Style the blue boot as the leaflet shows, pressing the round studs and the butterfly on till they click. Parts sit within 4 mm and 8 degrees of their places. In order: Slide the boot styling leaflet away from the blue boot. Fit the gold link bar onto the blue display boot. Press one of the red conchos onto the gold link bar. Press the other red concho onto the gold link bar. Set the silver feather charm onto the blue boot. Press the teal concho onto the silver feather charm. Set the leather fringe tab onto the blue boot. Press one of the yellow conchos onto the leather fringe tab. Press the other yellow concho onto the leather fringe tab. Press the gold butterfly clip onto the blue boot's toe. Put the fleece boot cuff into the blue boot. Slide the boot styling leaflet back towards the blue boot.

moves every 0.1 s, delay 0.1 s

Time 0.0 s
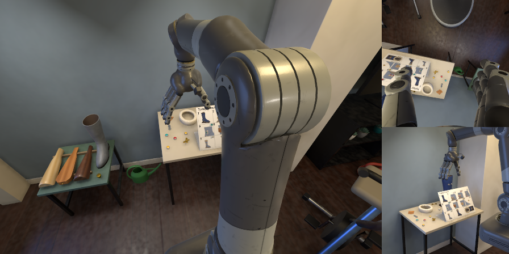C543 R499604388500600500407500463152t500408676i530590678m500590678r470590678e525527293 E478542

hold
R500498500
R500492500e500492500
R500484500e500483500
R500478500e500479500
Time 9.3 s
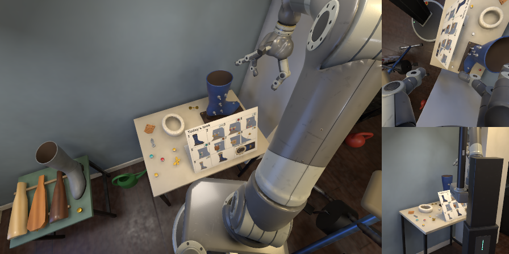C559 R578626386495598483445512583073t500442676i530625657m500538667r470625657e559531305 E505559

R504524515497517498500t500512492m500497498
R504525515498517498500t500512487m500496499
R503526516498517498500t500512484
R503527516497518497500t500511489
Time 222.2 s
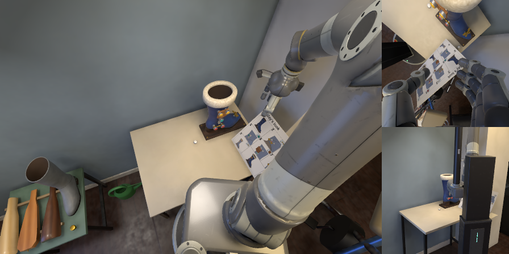C559 R590648366498600500548501588061t500453676i530537678m500537678r470537678e559525289 E505559

R539521474500518500500t500503500i500497500m500497500r500497500
R538522473499518500500t500502500i500499500m500499500r500499500
R536523472499518499500t500503500i500498500m500499500r500498500
R532523472500518499500t500509498i500496499m500496499r500496499
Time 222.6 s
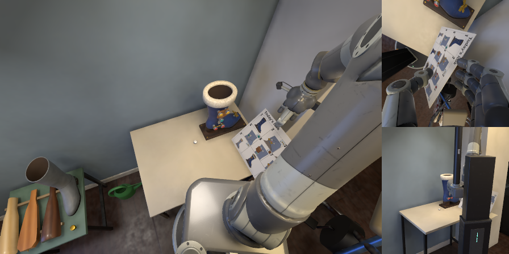C559 R607657354497600500571502570052t500459676i530535678m500535678r470535678e565526290 E505559

R528522474500519499500t500502500i500500499m500499500r500499500
R522521479499518498500i500502500m500502500r500502500
R517519485499517498500t500498501
R510514491499515499500
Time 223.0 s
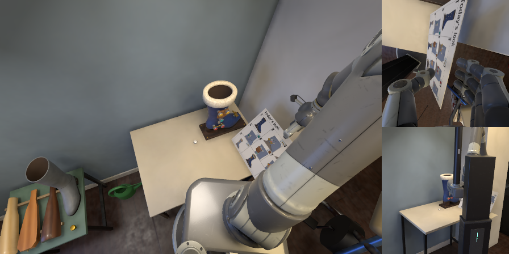C559 R618667344499600500588501548048t500463676i530534678m500534678r470534678e570528292 E505559

R504509495500511499500
R501504498500505499500e502501500
Re502500498
R500499500500500499500
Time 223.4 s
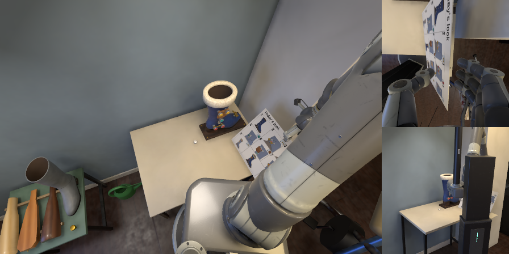C559 R621670342499600500594501535050t500462676i530535678m500536678r470535678e572530294 E505559

R500500501
hold
R500500500
R500501500t500504500i500496500m500497500r500496500
R499506499t500505500m500490500r500490500
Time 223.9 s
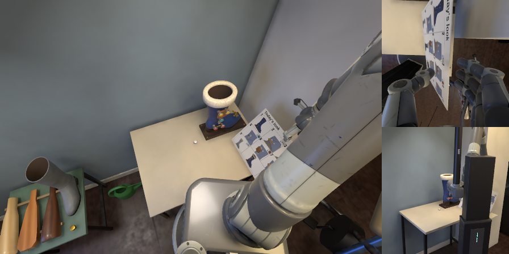C559 R621671342500600500594500535050t500462676i530535678m500535678r470535678e572530294 E505559

R498512499t500505500i500495500r500496500
R498518499t500505500i500496500m500496500r500495500
R499523499500501500500t500505500i500496500m500497500r500497500
R499525499t500505500i500496500
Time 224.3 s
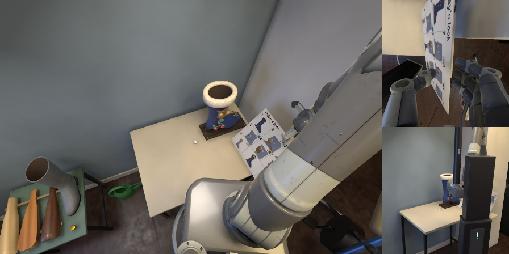C559 R620677341500600500594500535036t500468676i530529678m500527678r470528678e575532298 E505559

R499524500t500504499i500499500m500498500r500499500
R500520500t500504499i500498500m500497500r500498500
R500514499t500505498i500497499m500497499r500497499
R500507499t500505498m500497499r500496499
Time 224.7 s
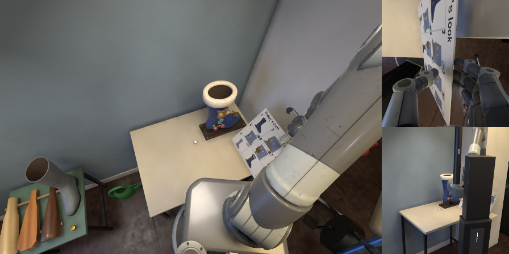C559 R620686341500600499594500534030t500472675i530527678m500525678r470526678e579536302 E505559

Rt500499501i500500501m500502501r500500501
R500500500i500501501
Rt500500502i500498501m500498501r500498501
Rt500503501i500495500m500495500r500494500
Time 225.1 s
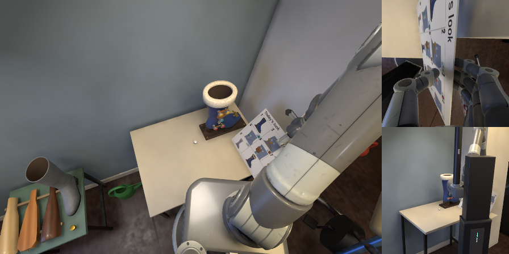C559 R620688341500600500594500534028t500473676i530525678m500525678r470525679e580537303 E505559

Rt500505500i500495500m500494500
Rt500505500i500495500m500494500r500494500
Rt500505500i500495500m500495500r500494500
Rt500505500i500495500m500494500r500494500
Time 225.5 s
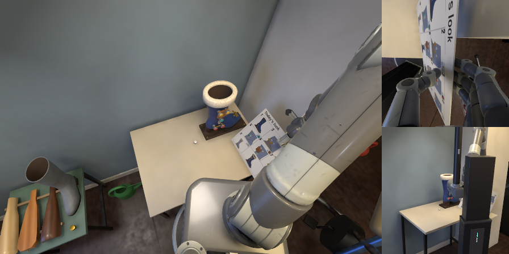C559 R620688341500600500594500534017t500478676i530520678m500518678r470518678e580537303 E505559

Rt500505500i500495500m500494500r500494500
Rt500505500i500495500m500494500r500494500
Rt500505500i500495500m500494500r500499500
Rt500505500i500495500m500494500r500500499
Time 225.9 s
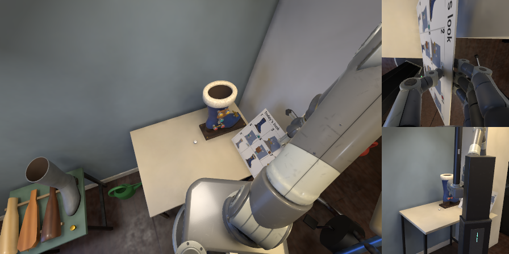C559 R620688341500600500594500534005t500484676i530514678m500512679r470512679e580537303 E505559

Rt500501500i500495500m500499499
Rt500501499i500499499m500497498r500497499
Rt500506497i500498498m500494497r500494498
Rt500512495i500496498m500491497r500492498
Rt500515493i500494497m500490496r500492497
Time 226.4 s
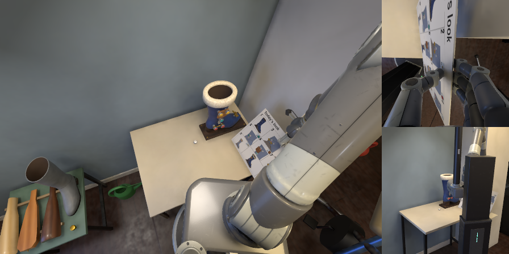C559 R620688341500600500594500534000t500486676i530510677m500510678r470511678e580537303 E505559

R499500500i500494498
R493500497t500514494
R485499494500499500500
R477500491t500512495r500492497
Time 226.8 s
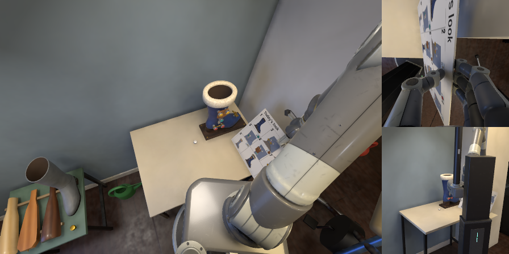C559 R617688340500600500594500535000t500488675i530510678m500510679r470511678e578536302 E505559

R471501489
R469502487
R470501487500499500500
R470500487500498500500
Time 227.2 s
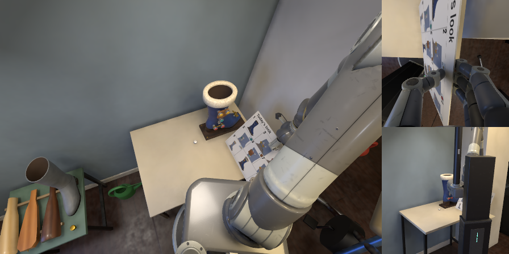C559 R606688335500600500594500535000t500488675i530510678m500510679r470511678e574533300 E505559

R470500489500497500500
R471500492500493500500
R474501495500489500500i500492497m500489496
R479501498500487500500
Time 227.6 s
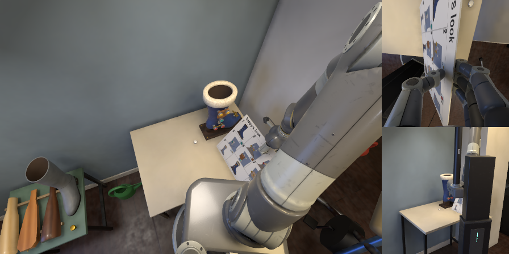C559 R592688331500600500589500545000t500488675i530511678m500510679r470511678e567529297 E505559

R482500500500486500500
R484500501500485500500
R485501501500485500500
R485501501500485500500
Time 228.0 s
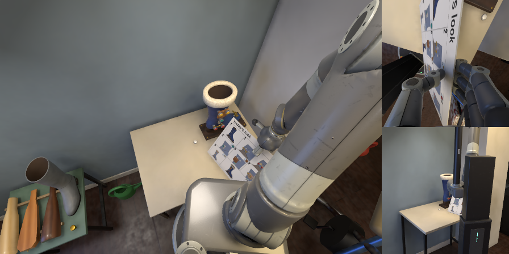C559 R585688331500600500578500562000t500488675i530511678m500510679r470511678e565528296 E505559

R485500502500485500500
R485500501500485500500
R484500501500485500500
R485501501500485500500
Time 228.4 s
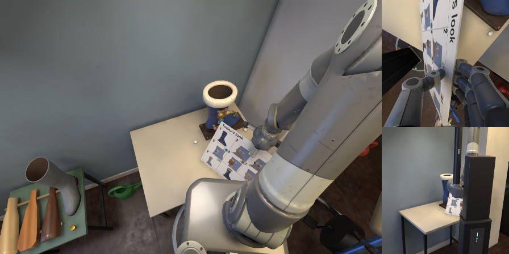C559 R578688332500600500562500579000t500488675i530510678m500510679r470511678e563528296 E505559

R485500502500485500500
R485500501500485500500
R485500501500485500500
R485501501500486500500
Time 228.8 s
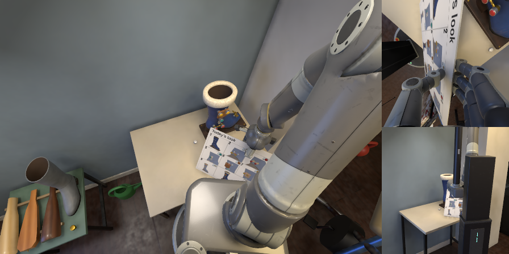C559 R571688333500600500542500591000t500488675i530510678m500510679r470511678e561527296 E505559

R485500502500486500500
R484500502500485500500t500510496i500492496m500489495
R484500503500485500500
R483501507500485500500
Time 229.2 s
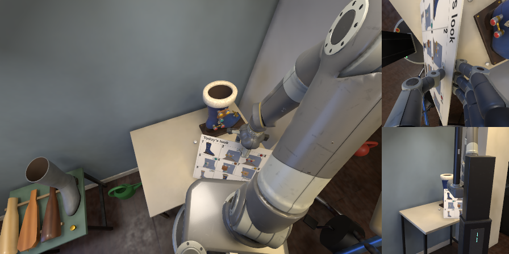C559 R564688333500600500520501598000t500488675i530510678m500510679r470510678e559527296 E505559

R483501511501485500500
R482500513501485500500
R482499514500485500500
R481499515500485500500
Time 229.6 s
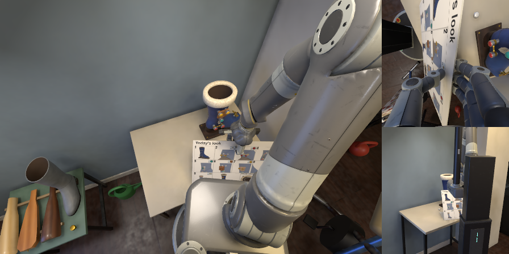C559 R556688338500600499497501600000t500488675i530511678m500510679r470510678e557528298 E505559

R481499515501486500500
R481500515501486501500
R482500513500486501500
R486499511501488500500
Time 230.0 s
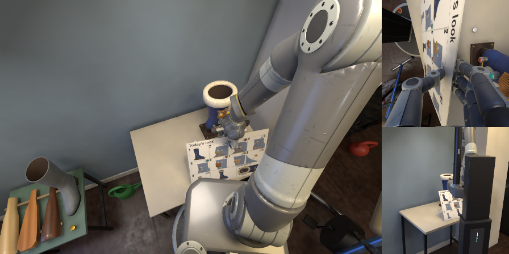C559 R548688345500600499475501597000t500488675i530511678m500510679r470510678e555529302 E505559

R489499509501491500500
R494500505500495501500
R499500501
hold
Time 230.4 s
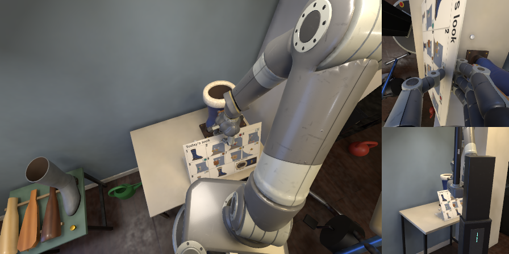C559 R544688348500600499464501593000t500488675i530511678m500510679r470509678e554531304 E505559

hold
R500500500t500507497i500492497m500491496r500496498
Rt500502499i500497499m500497499r500499499
Rt500499500i500501500m500501500r500501500
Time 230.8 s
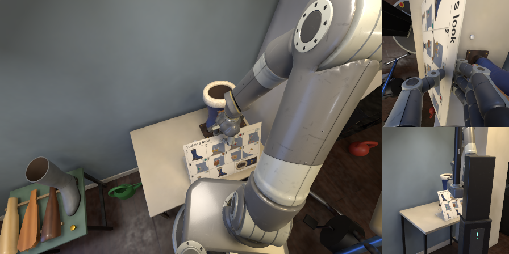C559 R544688348500600499464501593000t500488675i530511678m500510679r470510678e554531304 E505559

Rt500498500i500502500m500502500r500502500
Rt500497500i500503500m500503500r500503500
Rt500496500i500504499m500504499r500504500
Rt500487501i500512499m500512499r500512500
Rt500486501i500516499m500519498r500514500
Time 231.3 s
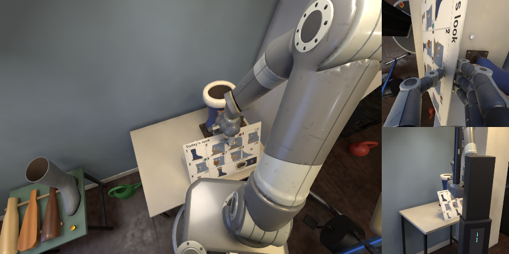C559 R544688348500600499464500593008t500484675i530517678m500515679r470515678e554531304 E505559

Rt500488501i500516499m500518498
Ri500506500m500507500r500506500
Ri500499501m500499501
hold
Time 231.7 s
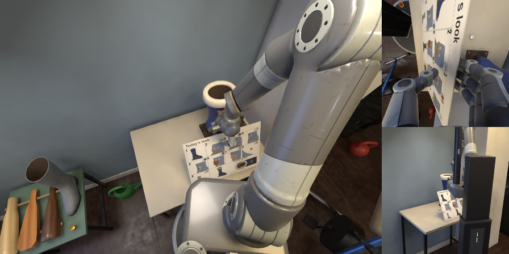C559 R544688348500600499464500593038t500471676i530531678m500532678r470527678e554530304 E505559

Rm500497500
hold
hold
R500492500t500492500i500507500m500507500r500508500
R500482500t500483500i500516500m500516500r500517500
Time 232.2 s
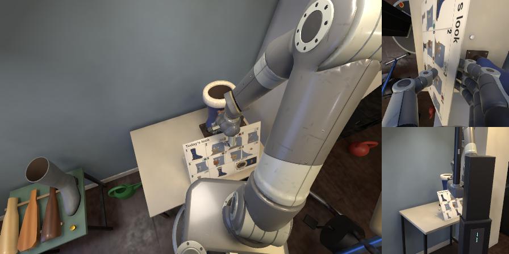C559 R544688348500600499464500593035t500470676i530529678m500528678r470528678e554530304 E505559

R500474500t500476500i500523500m500523500r500523500
R500469499t500479500i500520500m500520500r500520500
R500467500
R500467500500500500500
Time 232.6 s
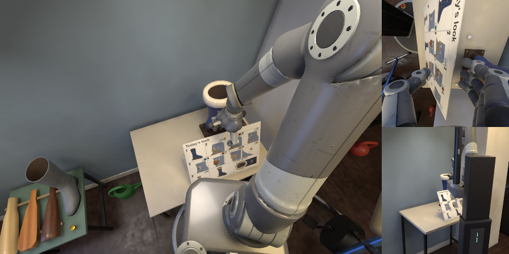C559 R544677348500600500464500593077t500449677i530550679m500550678r470550679e553525293 E505559

R500466500
R500467500
R500473501
R500481501
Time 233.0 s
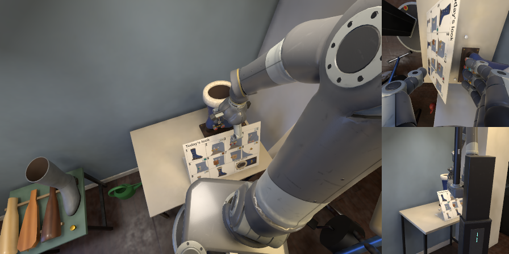C559 R544662348500600501464499593089t500443676i530555679m500555678r470555678e549521279 E505559

R500490500
R500497500
hold
hold
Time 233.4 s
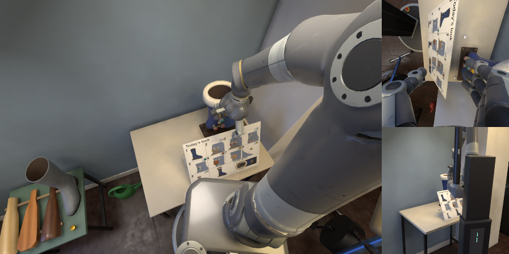C559 R544656348500600500464500593089t500443676i530555679m500555678r470555678e547520275 E505559

R489498496t500491500i500509500m500509500r500509500
R476496492t500484500i500516500m500516500r500516500
R464494488
R457493486i500507499
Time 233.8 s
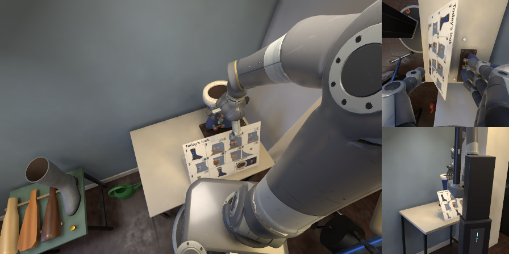C559 R539656346500600500464500593104t500436677i530563679m500563678r470563679e546520273 E505559

R455492486
R454492485
R454492485
R455492486
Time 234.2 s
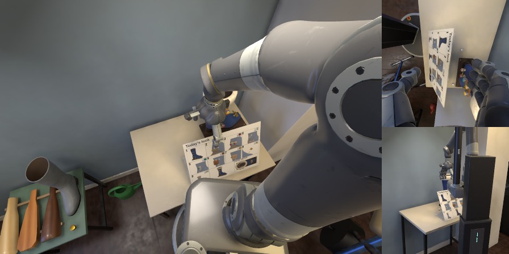C559 R519652340500600500464500593119t500428676i530570678m500570678r470570678e542519267 E505559

R462493488
R472495491
R486498495
hold
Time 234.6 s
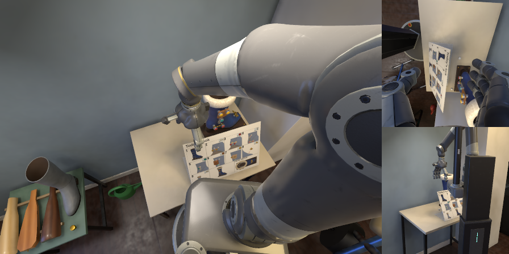C559 R502649334501600500464500593120t500427676i530570678m500570678r470570678e540519266 E505559

hold
hold
hold
hold
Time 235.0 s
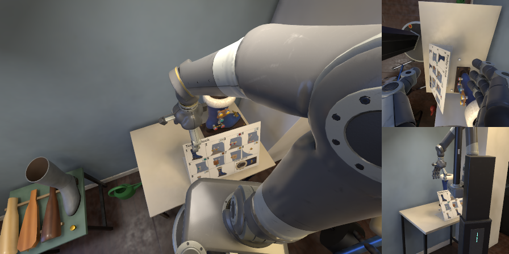C559 R501649334500600500464500593120t500427676i530570678m500570678r470570678e540519266 E505559

hold
hold
hold
hold
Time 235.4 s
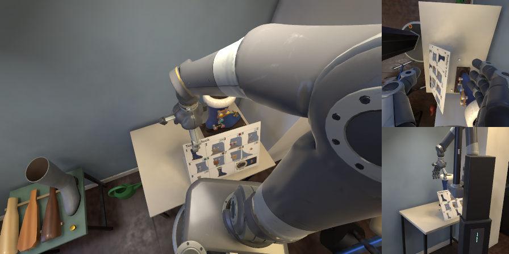C559 R501649334500600500464500593120t500427676i530570678m500570678r470570678e540519266 E505559

hold
hold
hold
hold
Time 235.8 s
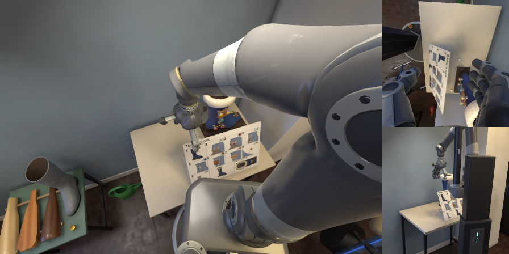C559 R501649334500600500464500593120t500427676i530570678m500570678r470570678e540519266 E505559

done
